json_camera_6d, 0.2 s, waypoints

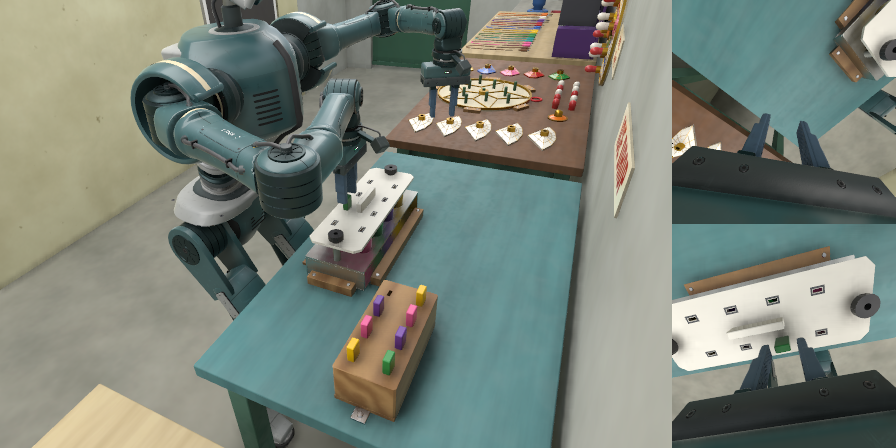R 23 -67 962, 5 82 58, -44 54 -72, 36. L 271 -287 1159, 5 82 57, -100 7 0, 38. Base. Camera 627, -5 -82 -57
{"right": {"position": [0.023, -0.067, 0.962], "rotation": [0.899, 0.217, -0.380, -0.435, 0.536, -0.724], "gripper": 0.036}, "left": {"position": [0.271, -0.287, 1.159], "rotation": [0.042, 0.570, -0.820, -0.998, 0.069, -0.003], "gripper": 0.038}, "base": [0.000, 0.000, 0.000]}

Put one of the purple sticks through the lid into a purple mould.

{"right": {"position": [0.033, -0.042, 0.897], "rotation": [0.896, 0.216, -0.388, -0.441, 0.530, -0.724], "gripper": 0.036}, "left": {"position": [0.271, -0.287, 1.159], "rotation": [0.044, 0.567, -0.823, -0.997, 0.075, -0.002], "gripper": 0.038}, "base": [0.000, 0.000, 0.000]}
